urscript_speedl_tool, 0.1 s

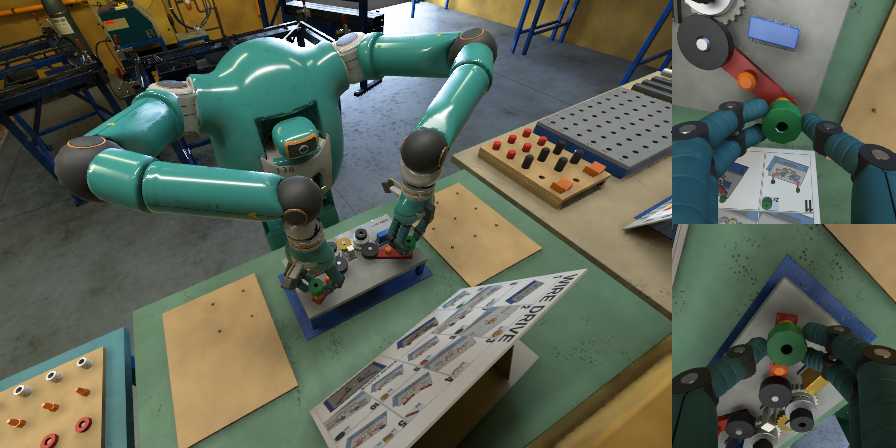R -78 536 324, 0 100 0, -93 0 36, 26, tips 0 -21 146, 12 23 147, -12 21 147. L 122 536 427, 0 100 0, 80 0 60, 25, tips 0 22 145, 12 -21 147, -12 -21 147. Base. Camera 650, -5 74 67, 100 7 0

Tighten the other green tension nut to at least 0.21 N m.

speedl(in_tool([0.000, 0.000, 0.000, 0.00, 0.00, 0.00]), a=5) # right
rq_move(237) # right
set_thumb([0.000, 0.095, -0.033]) # right
set_index([0.000, -0.076, -0.023]) # right
set_middle([0.000, -0.071, -0.022]) # right
speedl(in_tool([0.000, 0.000, 0.000, 0.00, 0.00, 0.00]), a=5) # left
rq_move(240) # left
set_thumb([0.000, -0.104, -0.049]) # left
set_index([0.000, 0.083, -0.030]) # left
set_middle([0.000, 0.078, -0.028]) # left
set_base([0.000, 0.000, 0.00])
